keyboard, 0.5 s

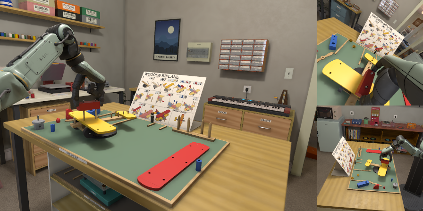R -270 178 784, -8 100 -5, 74 9 66, 53, tips 19 9 148, 19 107 150, 8 54 75, -14 52 67. Base. Camera 332, 1 22 98, 100 -5 0

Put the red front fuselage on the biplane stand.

> f40 x15
